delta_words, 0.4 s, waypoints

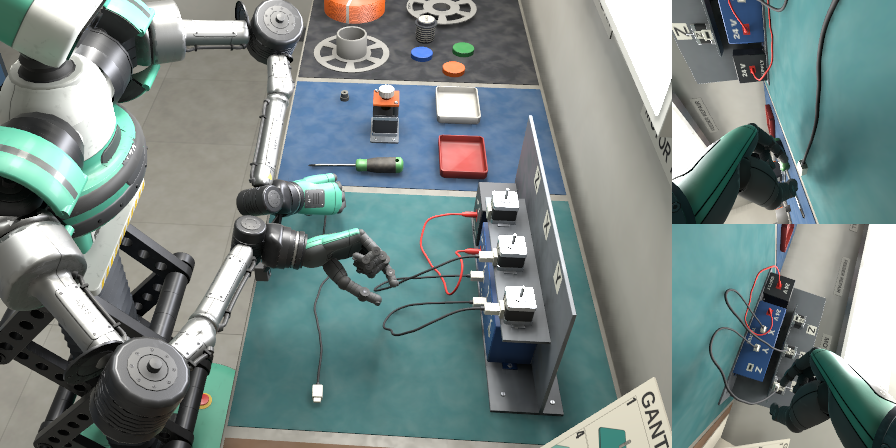R 69 842 752, 72 35 -60, 67 -12 74, 14, tips 15 26 125, 15 67 125, 7 43 74, -10 40 66, -22 39 60. L -27 943 1078, 2 59 81, -100 1 2, 14, tips 15 -27 124, 15 -67 125, 7 -44 74, -10 -40 66, -21 -39 60. Base. Camera 1840, 0 68 73, 100 0 0

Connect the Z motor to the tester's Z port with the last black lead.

R left 49 down 30 near 39 tipaway 6 cw 24 tipleft 7 open 1t500500500i500500500m500500500r500500499l500500500 L right 0 open 1t500501501i499499500m500500500r500500500l500500501 B500500500
